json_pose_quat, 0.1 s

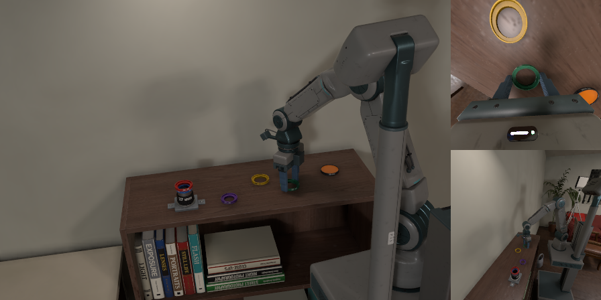R 433 174 17, -1 -1 -100, 64 -77 0, 58. Base. Camera -834 631 870, 86 -18 -47, -24 -97 -8
{"arm": {"position": [0.433, 0.174, 0.017], "rotation": [0.000, 0.941, 0.339, -0.007], "gripper": 0.058}, "base": [0.000, 0.000, 0.000]}

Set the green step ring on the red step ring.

{"arm": {"position": [0.433, 0.175, 0.026], "gripper": 0.048}}
